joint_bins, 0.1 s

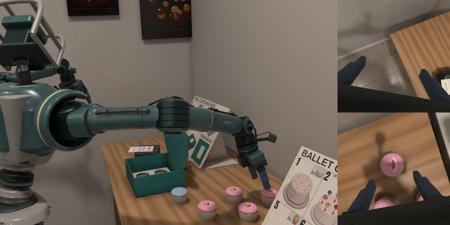R joints 103 66 -123 69 90 -56 39, 531 -575 89, 27 -20 -94, -57 -82 1, 76. L joints 136 77 -114 124 83 -92 69, 419 363 298, 44 19 -88, 42 -91 1, 110. Torso joints 379. Base. Camera -380 -1047 557, 70 68 -21, 69 -72 -5

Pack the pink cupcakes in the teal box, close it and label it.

118 121 131 114 136 133 120 177 128 128 128 128 128 128 128 255 128 128 128 128
